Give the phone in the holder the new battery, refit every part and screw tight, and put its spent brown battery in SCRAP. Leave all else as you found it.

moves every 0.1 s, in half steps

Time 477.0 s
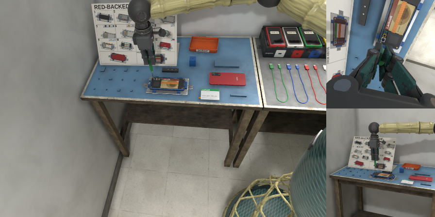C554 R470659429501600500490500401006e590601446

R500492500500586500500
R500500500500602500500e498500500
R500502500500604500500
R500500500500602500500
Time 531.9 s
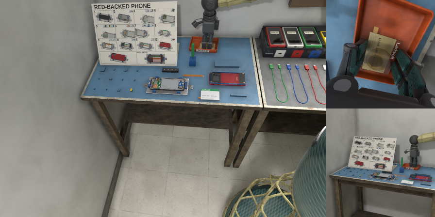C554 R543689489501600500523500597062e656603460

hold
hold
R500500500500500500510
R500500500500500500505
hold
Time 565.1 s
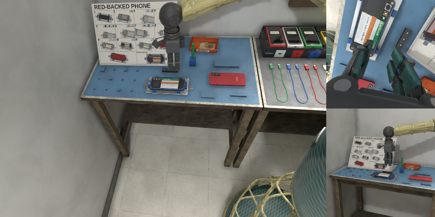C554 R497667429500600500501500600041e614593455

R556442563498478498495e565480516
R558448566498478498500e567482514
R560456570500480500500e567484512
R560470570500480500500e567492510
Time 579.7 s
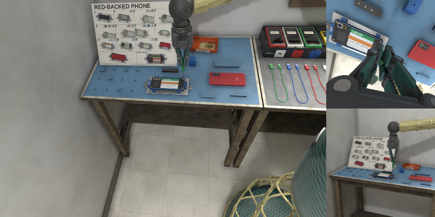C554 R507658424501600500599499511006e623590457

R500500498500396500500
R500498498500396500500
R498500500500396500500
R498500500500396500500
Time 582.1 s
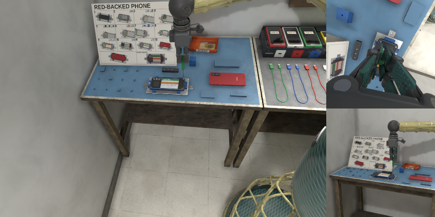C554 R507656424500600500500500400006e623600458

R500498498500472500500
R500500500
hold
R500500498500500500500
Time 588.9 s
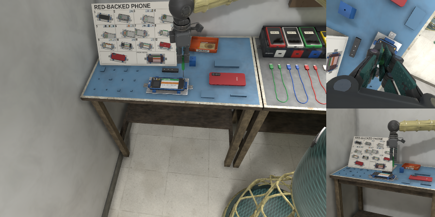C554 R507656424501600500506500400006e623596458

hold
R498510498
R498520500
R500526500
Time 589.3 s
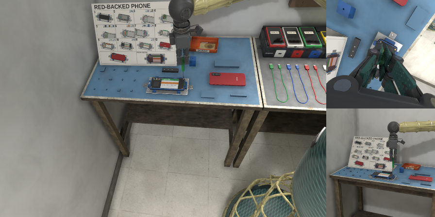C554 R507658424501600500506500400006e623597458

R500522500500506500500
R500514498500542500500
R498514498500582500500
R498514500498600500500
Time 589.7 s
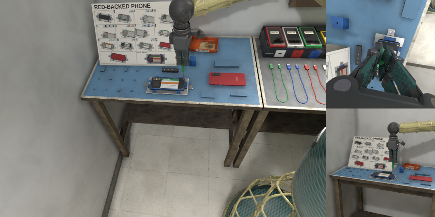C554 R507659424501600500476501403006e622596458

R500514500498604500500
R500514498500606502500
R500514498500606500500
R498514500498606500500
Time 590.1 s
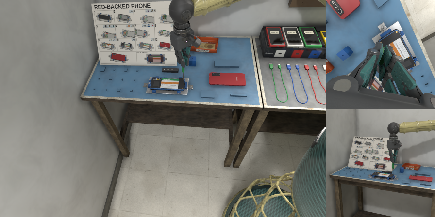C554 R507659424501600500411501455006e622594457

R498514500498606500500
R500514498500606502500
R500514498500606502500
R498514500500606500500
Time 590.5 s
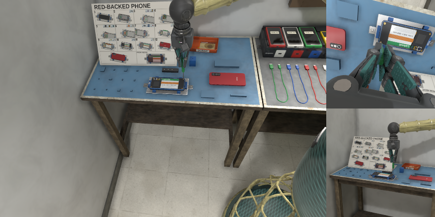C554 R507659424501600500405501531006e622592457

R498514500500606500500
R498514498500604502500
R500514500500606502500
R498514500500606502500
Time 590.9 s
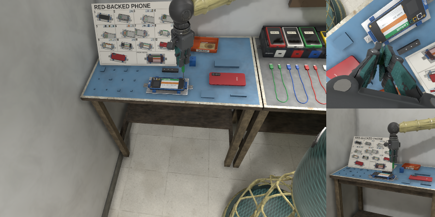C554 R507659424501600500445500583006e622589457

R498514500500606500500
R498514498502606500500
R498514500502606502500
R500514500500604502500e507612509
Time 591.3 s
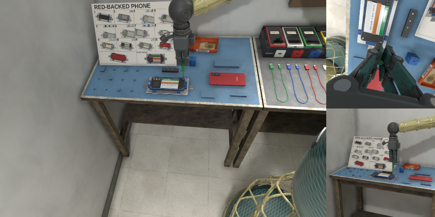C554 R507659424501600500527499596006e621586457

R500514500500604502500
R502514504500618500500
R502514502500618500500
R500514500502608498500
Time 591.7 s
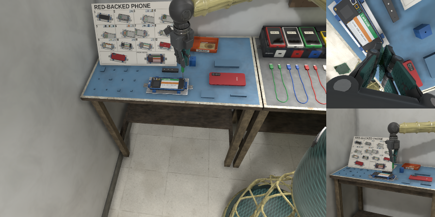C554 R507659424500600500582500557006e623599458

R500514500500606498500
R502514500500606500500
R502514500500606500500
R500514500500606498500
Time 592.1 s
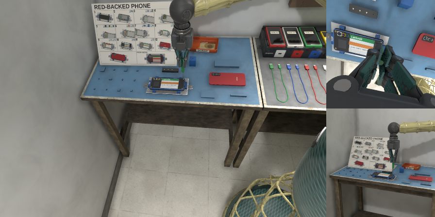C554 R507659424500600500596500474006e623597458

R500508500498586498500
R500496498498544498500
R502490498500494500500
R500490498500444500500
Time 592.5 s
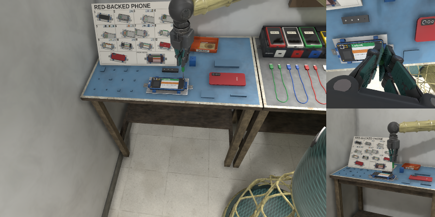C554 R507658424501600500590499457006e622595458

R500494498500410500500
R500498500500398500500
R500500500500396500500
R500500500500396500500
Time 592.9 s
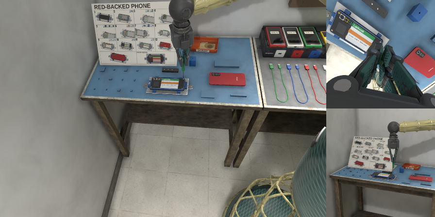C554 R507658424501600500598499520006e623593457

R498500498500396500500
R498500498500396500500
R500500500498396500500
R500498500498394498500
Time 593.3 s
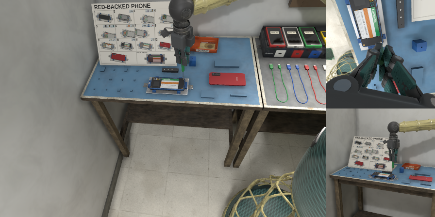C554 R507658424501600499548500588006e623592457

R500498500500394500500
R500500498500396500500
R500500498500396500500
R500500500500396500500
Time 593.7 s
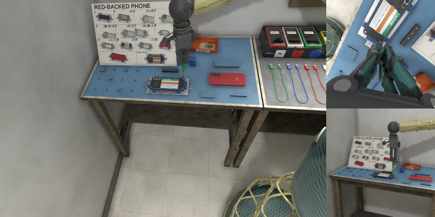C554 R507658424501600500482500598006e622592457

R500500500500396500500
R500500498498396500500
R500498498498396498500
R500500500500396500500
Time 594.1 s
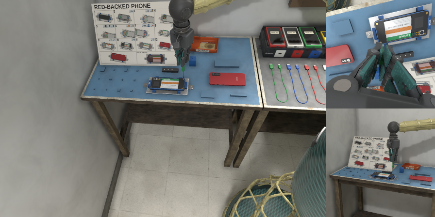C554 R507658424501600499413501550006e622591457

R500500500500396500500
R500500500500396500500
R498498500500396500500
R498500498500396500500
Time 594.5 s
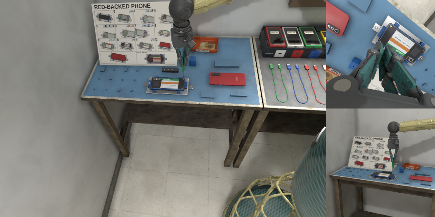C554 R507658424500600500401500485006e623590457

R500500498500396500500
R500498500500394500500
R500494500500396500500
R500490498500396500500
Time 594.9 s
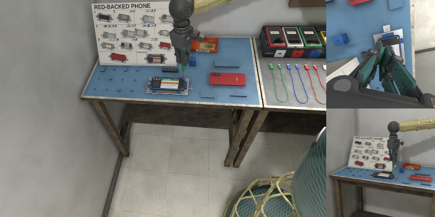C554 R507657424500600500448500414006e623590457

R500490498500396500500
R500490500500398498500
R500494500500430498500
R500498500500472500500
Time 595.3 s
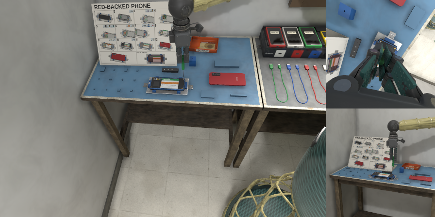C554 R507656424501600500505500400006e622589457

R500500498
hold
hold
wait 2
R500510500
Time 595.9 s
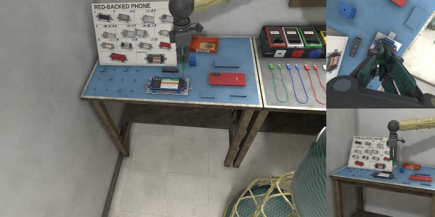C554 R507656424501600500506500400006e623589457

R502520500
R502516500500498500500
hold
hold
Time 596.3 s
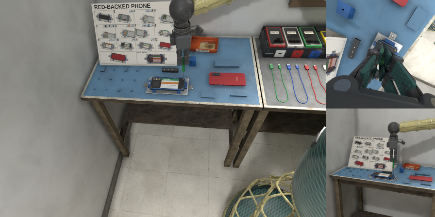C554 R507659424501600500506500400006e623590457

hold
hold
hold
R498500498
R496502498
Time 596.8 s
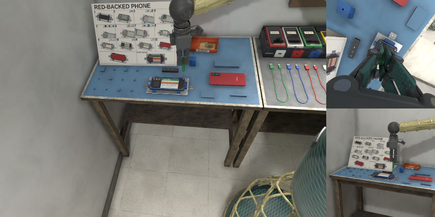C554 R507659424501600500506500400006e623590457

R498508498
R500512500
R500510500
hold
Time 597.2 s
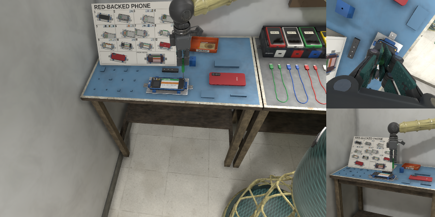C554 R507659424500600500506500400006e622590457

hold
R500512500500544500500
R500514500500586500500e498504500
R498514500500604500500e498504500
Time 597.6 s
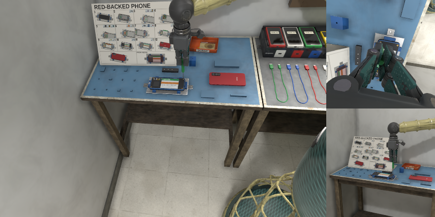C554 R507659424501600500467500406006e622590457

R498514500500606500500e498504500
R500514500500606500500e500502500
R500514500500604500500e500500500
R500514500500606500500e500500500
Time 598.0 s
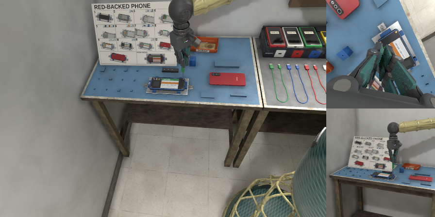C554 R507659424501600500411501455006e622589457

R500514498500606500500e500500500
R500514498500606502500e502498500
R500514498500606502500e500500500
R500514500498606500500e500500500
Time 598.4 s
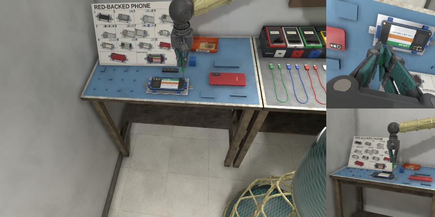C554 R507659424501600501402500521006e622587457

R500514500498606500500e500502500
R500514498498604502500e500502500
R500514498500606502500
R498514498500606500500
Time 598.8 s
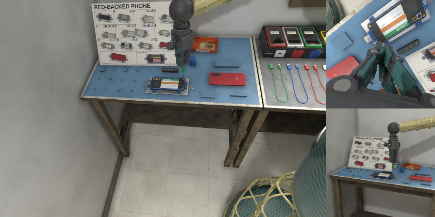C554 R507659424501600500453500588006e622585457

R498514498498606500500e500502500
R500514498500606502500e504508502
R500514500500606502500
R500514500498606502500
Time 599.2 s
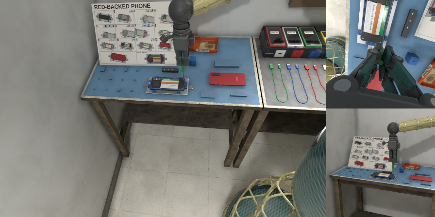C554 R507659424501600500529499596006e621584456

R498514500500604502500
R500514498500604502500e502502500
R500514500500606502500
R500514500500606502500
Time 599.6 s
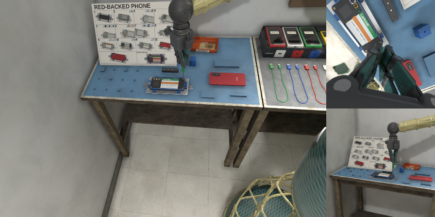C554 R507659424501600500587499549006e621582456

R498514500500606502500
R498514498500606502500e500500500
R498514500500606502500e500502500
R500514500500606502500e502500500
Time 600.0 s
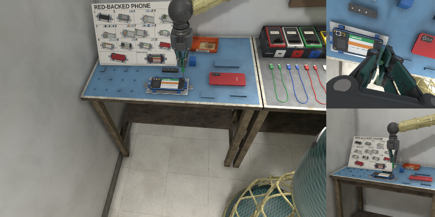C554 R507659424502600500596499474006e620580455

R500508500498588502500
R500496500498546502500
R500490498498494500500
R500490498500442500500
